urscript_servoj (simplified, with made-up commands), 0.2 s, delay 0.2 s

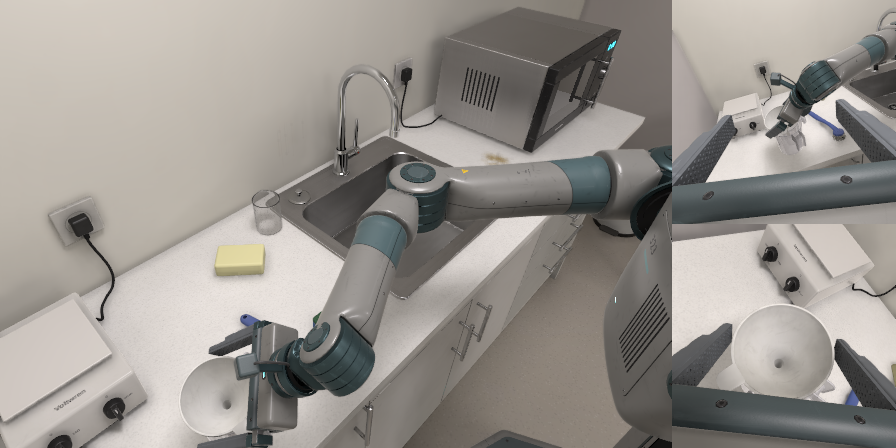R joints 87 -16 -89 76 -141 87 64, 692 268 1063, 73 8 -68, 35 -90 27, 128. L joints -5 54 66 136 -70 78 -6, 401 420 1280, 79 -58 -22, -60 -80 -6, 128. Torso joints 742. Camera 407 529 1703, 25 -71 -66, -94 -33 0
right: servoj([1.5204, -0.2720, -1.5556, 1.3188, -2.4523, 1.5158, 1.1203])
right: rq_move(0)
left: servoj([-0.0935, 0.9456, 1.1597, 2.3708, -1.2203, 1.3575, -0.1129])
left: rq_move(0)
set_torso([0.742])

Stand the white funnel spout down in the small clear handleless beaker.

right: servoj([1.5194, -0.2730, -1.5567, 1.3148, -2.4510, 1.5146, 1.1178])
right: rq_move(42)
